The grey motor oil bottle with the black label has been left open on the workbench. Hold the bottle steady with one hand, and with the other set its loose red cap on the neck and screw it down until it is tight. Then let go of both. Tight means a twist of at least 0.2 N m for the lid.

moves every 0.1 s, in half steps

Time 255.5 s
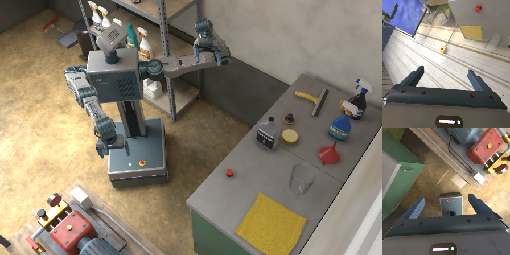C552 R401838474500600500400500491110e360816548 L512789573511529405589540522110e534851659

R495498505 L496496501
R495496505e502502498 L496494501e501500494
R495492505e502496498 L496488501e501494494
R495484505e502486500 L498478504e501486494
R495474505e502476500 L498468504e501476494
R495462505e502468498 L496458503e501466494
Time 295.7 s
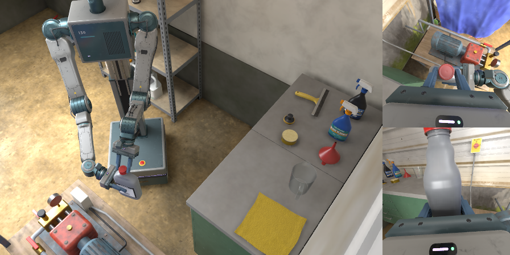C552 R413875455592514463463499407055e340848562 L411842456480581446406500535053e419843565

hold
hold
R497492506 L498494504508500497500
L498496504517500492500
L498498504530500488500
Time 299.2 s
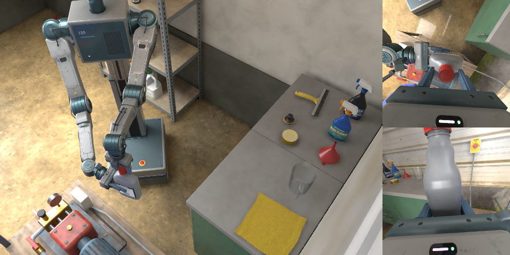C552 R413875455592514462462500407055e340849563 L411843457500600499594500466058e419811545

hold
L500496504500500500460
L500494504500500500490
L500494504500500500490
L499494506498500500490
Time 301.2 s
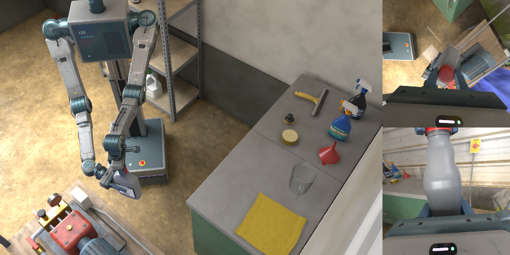C552 R413875455592514462462499407055e340849563 L411844456500600499495499400038e419811545

L497496506500652500500
L497496506500652500500
L497494508500652500500
L499494508500652500500
L499494508502652500500
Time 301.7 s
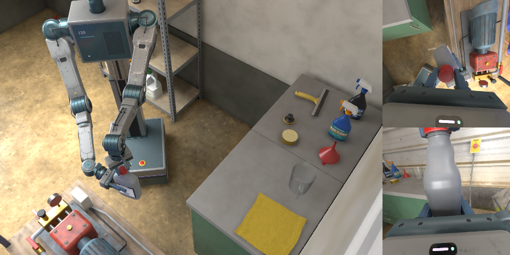C552 R413875455592514462462499407055e340849563 L411844456500600498412500453038e419812546

L499496508502654500500
L499496508502654498500
L499496508502654498500
L499496508502652498500
L499494508502652498500
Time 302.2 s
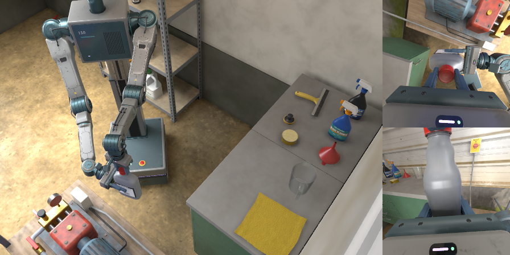C552 R413875455592514462462499407055e340849563 L411844456500600498414501551038e419812546

L501494508502652498500
L501494508502652498500
L501496508502652498500
L501496508502644498500
L501494508502632498500
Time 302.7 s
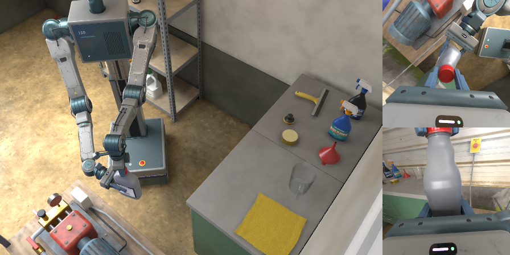C552 R413875455592514462462499407055e340849563 L411844456499600498499502600038e419812546

L501494508502612498500
L501494508502592498500
L501494508502564498500
hold
hold
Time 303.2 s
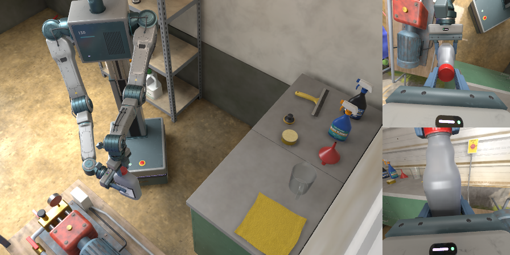C552 R413875455590514459459499409055e341850565 L411844456500600499551501586039e419812546

hold
hold
hold
L499494506500506500528
hold
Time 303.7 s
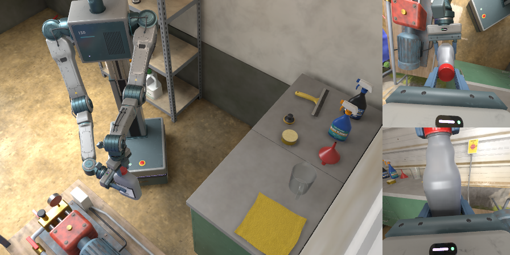C552 R413875455590514459459499409055e341850565 L411844456500600499553501585038e419811546

hold
hold
hold
hold
L499494506500502500503
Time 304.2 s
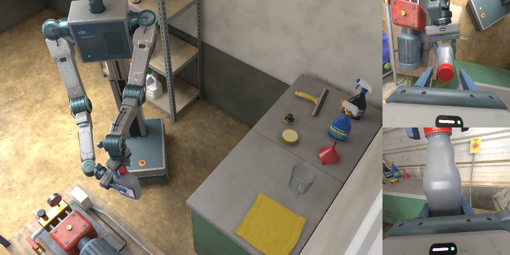C552 R413875455592514463462500407055e340849563 L411844456500600499555501584066e419811545

R499490508498498500500 L501490508502498502500
R499488510498496500500 L501486510503492504513
R496486516498490500500 L503482512507482511500
R494484519500486498500 L502480514510476517506
R493482523500482498500 L506482519511470526500
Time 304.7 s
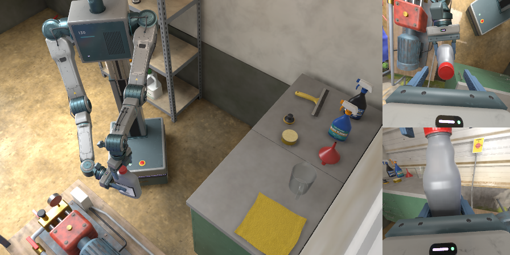C552 R412874456593514466466499406055e340848562 L411842457495600502549501587088e421810545

R493480525500480498500 L505488523512466530500
R493480527500478498500 L507496525512464532500
R490480529500478500500 L507500525512466534500
R490480529500478500500 L509506525512468536500
R488480529500478500500 L509510525511468538500
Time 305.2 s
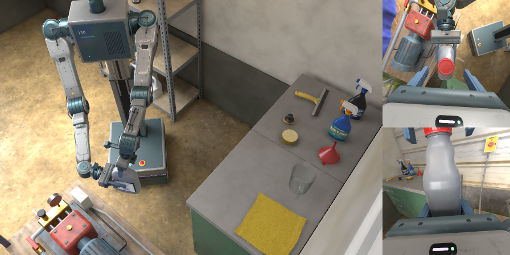C552 R411872461597514480480500402055e337847560 L413842461473596506528502596088e428814545

R491480527500480498500 L509518525511470540500
R493482523500482498500 L509522523509474541500
R496484520500486498500 L506532519507478543500
R496486516 L502538514507484545497
L497546512505490545500
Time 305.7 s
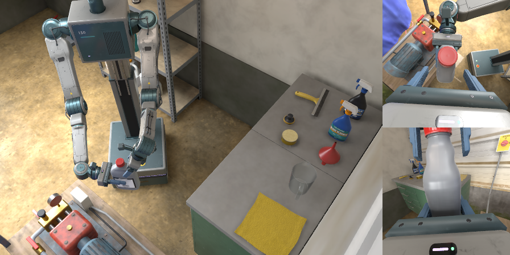C552 R410870464599514491491501400055e336844557 L414848464446584505510500599088e438823550

L491552509505494543493
R497492506498498498500 L483552508503498539500
L481550508502498532489
L477542507501500524500
R497492506 L477532505500500516500
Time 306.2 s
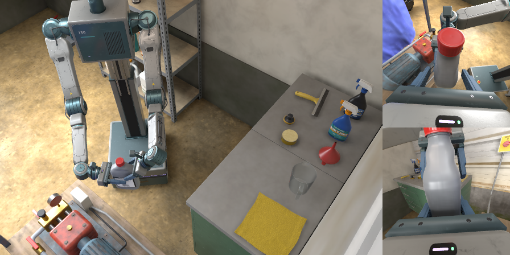C552 R410870464599514492492500400055e336844556 L412858465427568506508500600077e443827552

R497492506500500500500 L481522506501500510500
L485512506
hold
hold
L497498506
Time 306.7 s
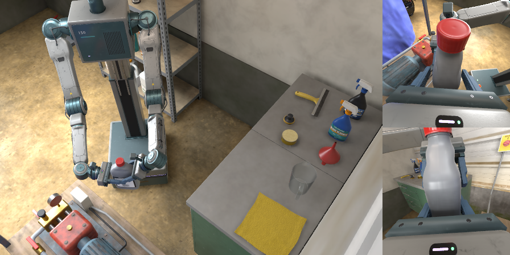C552 R410870465599514492492500400055e336844557 L409862465424564506508500600077e442827552

L497496506500500500460
L497496506500500500460
L497496506500500500460
hold
L499494506498500500460
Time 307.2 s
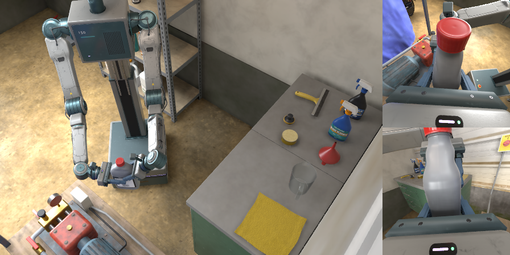C552 R410870465599514492492500400055e336844557 L409862465424564507508499600055e442827552

L499494506498500500460
L499494506498500500490
L499496506500500500490
L499494506500500500490
hold
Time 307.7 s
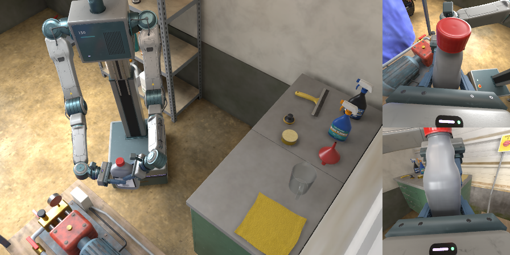C552 R410870465599514492492500400055e336844557 L409862465424564506508500600055e442827552

hold
hold
R497492506
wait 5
L497494506
hold
hold
R497492506500500498535
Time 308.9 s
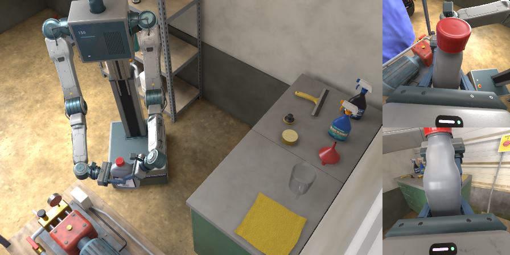C552 R410870465599514492492500400055e336844557 L409862465424564506508499600055e442827552

hold
hold
hold
hold
hold
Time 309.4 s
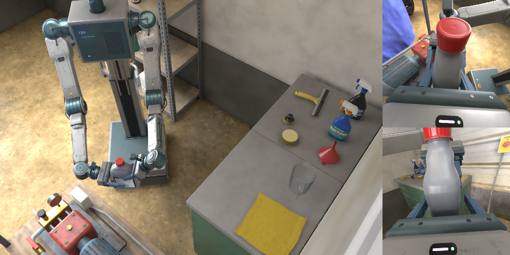C552 R410869465599513492492500400090e336844557 L409863465424565506508499600055e442828553

hold
hold
R493496505 L505488505
R487494506 L516486504
R471492507500500500507 L537484507500496502500
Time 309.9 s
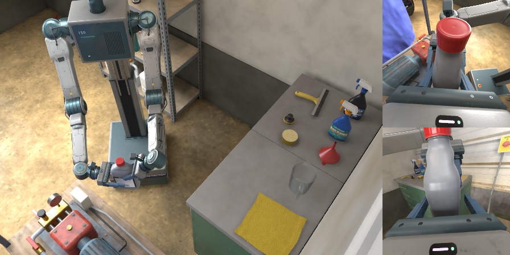C552 R409869465599513492492501400090e336844557 L410862465424565506508500600055e442827552

R453488508 L561484512500490502500
R430486512500500500514 L586486521500482502500
R412484513 L607486531500472502500
R406482513498500500519 L620492543500464502500
R408482513 L625496552498456500500
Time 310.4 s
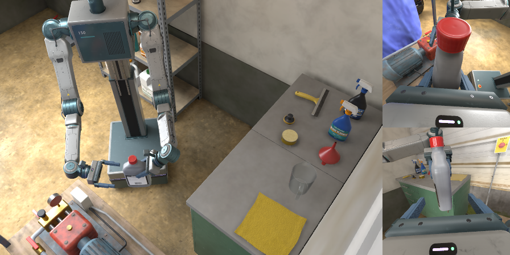C552 R396868466599514492492501400109e328849560 L426861468424565496495500600055e453835560

R424484511 L626500558500454500500
R442488509 L628502560500452502500
R463490508 L628504560500450502500
L628504560500450502500
L628504560500450500500
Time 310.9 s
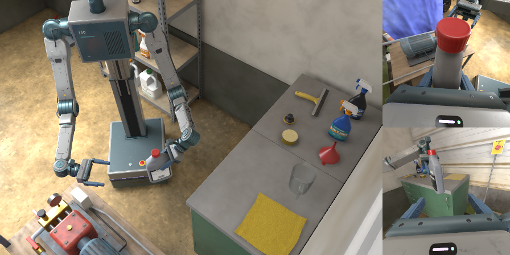C552 R385866467599514492492500400109e322852562 L452863478429565471462500592055e471849580

L630504560500450500500
R496496503 L630504560498450500500
L629502562498450502500
R496496503500500500500 L627502562498450502500
L629502562500450500500
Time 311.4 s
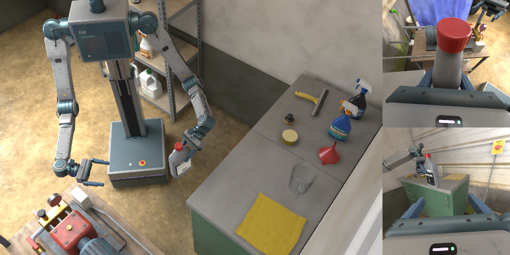C552 R385866467599514492492500400109e321852561 L478865489443564448433500574055e491852604

L629504562500450500500
L631504562500450500500
L631504562500450500500
L631502562500450500500
L631502564498450500500
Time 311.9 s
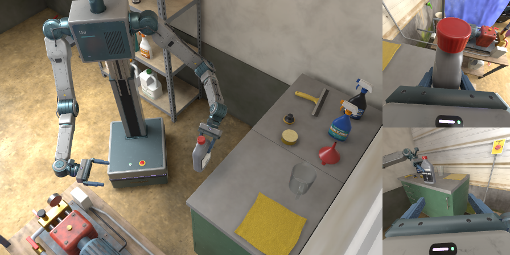C552 R385866467599514492492500400109e321852561 L504868500464565433411500547055e508844626

L631502564498450500500
L631502566498450500500
L633502567500450500500
L633502567500450500500
L633502567500450500500
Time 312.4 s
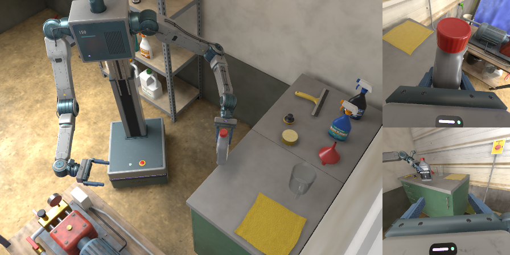C552 R385866467599514492492500400109e321852561 L531870512489565425401500514055e521829644

L633502567498448500500
L633502569498448500500
L631500568498450500500
L630500570498450498500
L630500570500450498500
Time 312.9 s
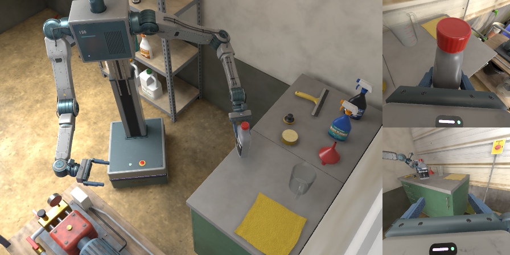C552 R385866467599514492492500400109e321852561 L558872525516565425402500479055e528813652

L630502570498450498500
L628504570498450500500
L622506569498448500500
L607512562498448500500
L586522553500450498500
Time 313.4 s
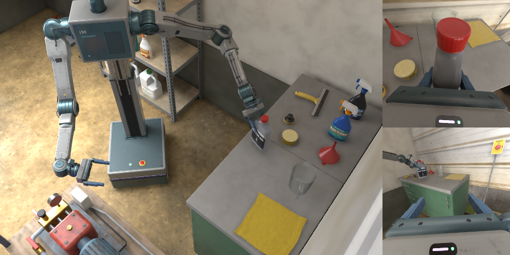C552 R385866467599514492492500400109e321851561 L583875537540565435415500447055e530808653

L558532539500454498500
R496496503 L533538526498462500500
L514536516498470500500
L501530508498480500500
L497520506
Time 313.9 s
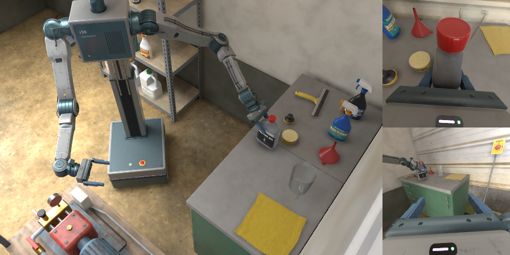C552 R385866467599514492492500400109e321852561 L592883542555565447431500428055e525820651

L494510503
L496502503
hold
hold
hold
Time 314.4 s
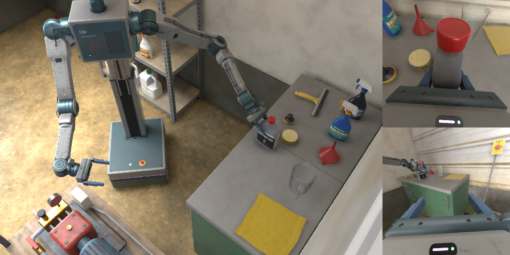C552 R385866467599514492492500400109e321852561 L592885542556564448432500426055e523823650

hold
hold
hold
R498498500
hold
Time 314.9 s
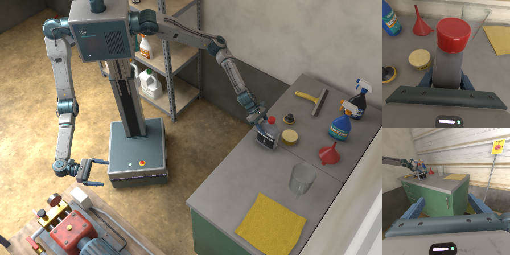C552 R385866467599514492492500400109e321851561 L592885542556564448432500426055e523823650

hold
hold
hold
L498496504500500500535
hold
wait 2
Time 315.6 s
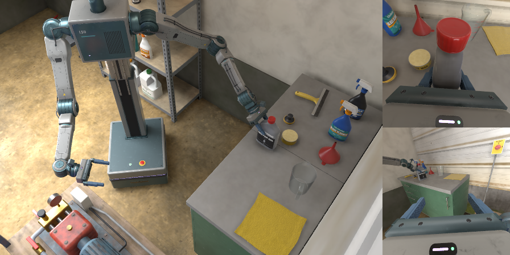C552 R385866466599514492492500400109e321851561 L592885542556564448432499426055e523823650

hold
hold
hold
hold
L493496505500500498504
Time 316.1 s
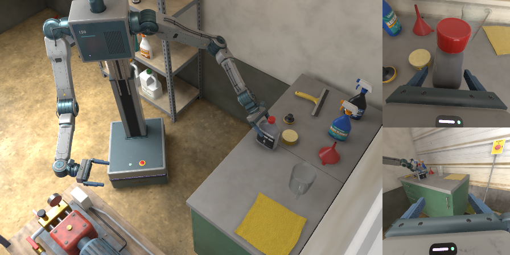C552 R385866466599514492492500400109e321851561 L592885542556564448432500426090e523823650

L487496510
L475494523497500496509
L459494535493500493500
L439494551491500489506
L418496562490500487500
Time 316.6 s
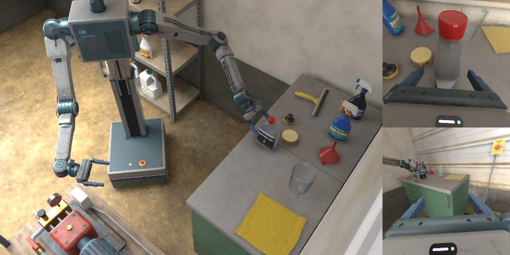C552 R385866466599514492492500400109e321851561 L587885547559561447433500426109e525818656

L405494565488500486500
L402496562485500488500
L413496552487500490500
L433496538489500493500
L455496525
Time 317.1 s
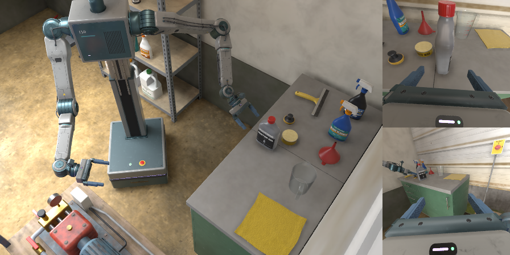C552 R385866467599514492492500400109e321851561 L570885558563552442433500426109e528806664

L476496515
hold
hold
hold
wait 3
L498498502
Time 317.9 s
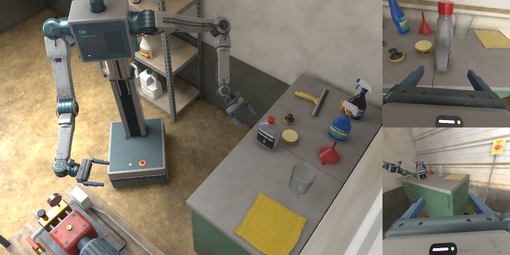C552 R385866466599514492492500400109e321851561 L568885559564550442433500426109e529804665

hold
hold
L498496502
hold
hold
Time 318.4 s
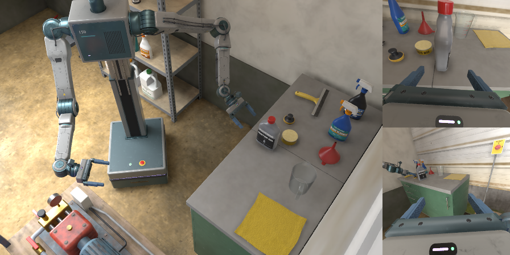C552 R385866466599514492492500400109e321851561 L568886559564550442433500426109e528805665

hold
hold
hold
hold
hold
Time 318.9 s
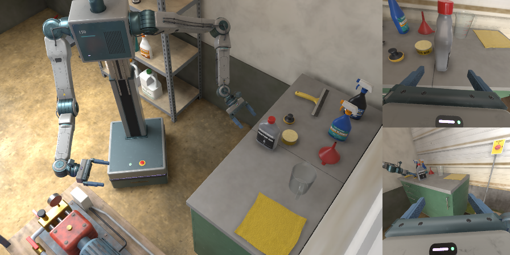C552 R385866466599514492492500400109e321851561 L568886559564550442433500426109e528805665

done
